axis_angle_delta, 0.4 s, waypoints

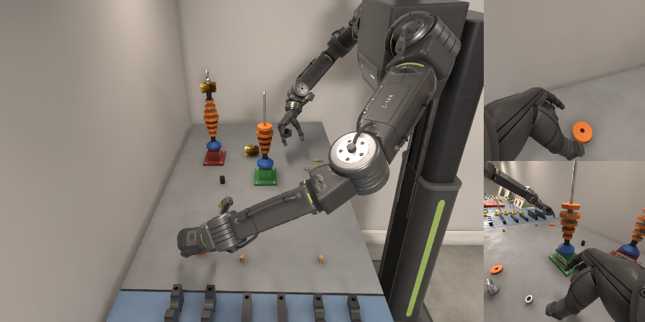R 309 -175 95, -30 49 -82, 86 51 -1, 41, tips 12 2 104, 12 76 105, 6 36 62, -9 34 56, -18 33 50. L 590 321 55, 0 -58 -82, -100 1 0, 44, tips 13 0 105, 13 -78 106, 5 -37 62, -9 -33 56, -18 -33 51. Base. Camera 412 975 663, 7 -87 -49, -100 -5 -4

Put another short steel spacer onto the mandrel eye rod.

right position: -3.4 2.7 -4.2; rotation: 0.00 0.05 -1.00 1.2; gripper: 4.1; thumb: 0.0 0.1 0.0; index: 0.0 -0.1 0.0; middle: 0.0 0.0 0.0; ring: 0.0 0.0 -0.1; little: 0.0 0.0 0.0
left position: 0.0 0.0 0.0; gripper: 4.5; thumb: 0.0 0.1 0.0; index: 0.0 0.0 0.0; middle: 0.0 0.0 0.0; ring: 0.0 0.0 0.0; little: 0.0 0.0 0.0
base: 0.0 0.0 0.0
